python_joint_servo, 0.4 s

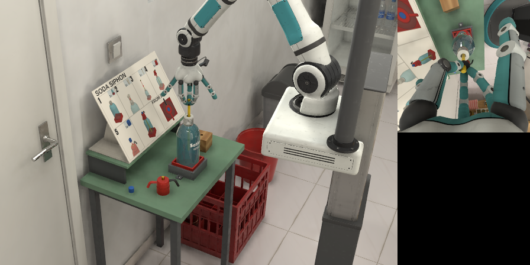R joints 17 29 113 0 39 -124, 527 -138 317, -1 0 -100, -30 95 0, 13, tips 0 -14 147, 94 -30 143, 9 11 148, -8 12 147, -99 -32 141. Torso joints 863. Camera -114 1542 1311, 28 -80 -53, -94 -35 2
arm.servo_j([0.289, 0.501, 1.966, 0.001, 0.680, -2.163])
arm.gripper.move(0.013)
arm.move_thumb(0.000, -0.014, 0.147)
arm.move_index(0.094, -0.030, 0.143)
arm.move_middle(0.009, 0.011, 0.148)
arm.move_ring(-0.008, 0.012, 0.147)
arm.move_little(-0.099, -0.032, 0.141)
torso.move(0.863)

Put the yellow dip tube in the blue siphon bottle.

arm.servo_j([0.288, 0.605, 1.962, 0.001, 0.575, -2.162])
arm.gripper.move(0.000)
arm.move_thumb(0.000, 0.008, 0.132)
arm.move_index(0.094, -0.030, 0.144)
arm.move_middle(-0.003, -0.006, 0.134)
arm.move_ring(0.004, -0.006, 0.134)
arm.move_little(-0.100, -0.033, 0.140)
